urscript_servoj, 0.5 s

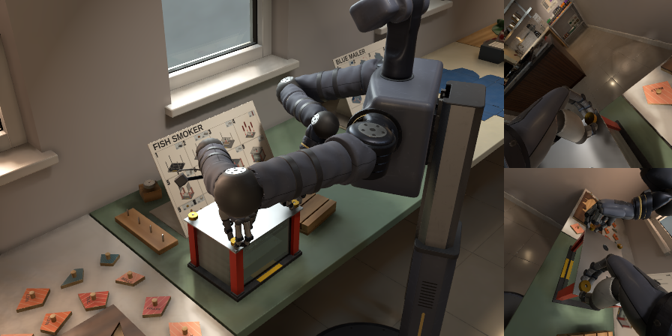R joints 72 6 -94 134 38 -87 73, 264 109 187, -1 1 -100, 61 79 0, 17, tips 14 30 125, 25 62 126, 7 63 125, -10 43 56, -22 41 51. L joints 97 57 -111 116 105 -108 -151, 353 311 186, -1 -1 -100, 86 -51 0, 18, tips 16 -30 124, 24 -62 125, 6 -63 125, -10 -42 56, -22 -42 51. Torso joints 765. Base. Camera -74 1307 1062, 30 -79 -53, -94 -35 -1
servoj([1.2518, 0.1101, -1.6327, 2.3409, 0.6555, -1.5263, 1.2727]) # right
rq_move(210) # right
set_thumb([0.014, 0.030, 0.125]) # right
set_index([0.025, 0.062, 0.126]) # right
set_middle([0.007, 0.063, 0.125]) # right
set_ring([-0.010, 0.043, 0.056]) # right
set_little([-0.022, 0.041, 0.051]) # right
servoj([1.6938, 0.9956, -1.9337, 2.0304, 1.8272, -1.8800, -2.6423]) # left
rq_move(207) # left
set_thumb([0.016, -0.030, 0.124]) # left
set_index([0.024, -0.062, 0.125]) # left
set_middle([0.006, -0.063, 0.125]) # left
set_ring([-0.010, -0.042, 0.056]) # left
set_little([-0.022, -0.042, 0.051]) # left
set_torso([0.765])
set_base([0.000, 0.000, 0.0000])

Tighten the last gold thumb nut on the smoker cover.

servoj([1.1960, -0.0333, -1.6377, 2.3110, 0.5891, -1.8595, 1.6041]) # right
rq_move(249) # right
set_thumb([0.019, 0.046, 0.120]) # right
set_index([0.023, 0.052, 0.123]) # right
set_middle([0.006, 0.057, 0.123]) # right
set_ring([-0.010, 0.044, 0.055]) # right
set_little([-0.022, 0.042, 0.051]) # right
servoj([1.7917, 0.9492, -2.0526, 2.1801, 1.6320, -1.8845, -2.9454]) # left
rq_move(247) # left
set_thumb([0.016, -0.042, 0.120]) # left
set_index([0.023, -0.055, 0.123]) # left
set_middle([0.006, -0.057, 0.123]) # left
set_ring([-0.011, -0.042, 0.056]) # left
set_torso([0.764])
set_base([0.000, 0.000, 0.0004])
